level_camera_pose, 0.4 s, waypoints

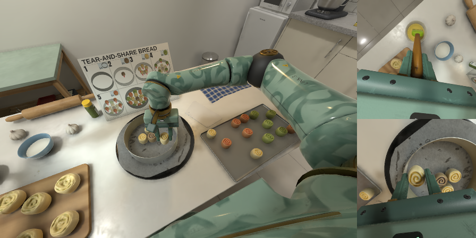R -54 440 262, 2 98 -18, -100 1 -5, 35. L -678 249 91, -24 96 14, 45 -2 89, 19. Base. Head -23 51. Camera 548, 0 78 62, 100 0 0
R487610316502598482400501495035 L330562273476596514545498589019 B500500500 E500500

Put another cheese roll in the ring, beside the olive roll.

R469611318502598483401500488034 L330562273476596514545498589010
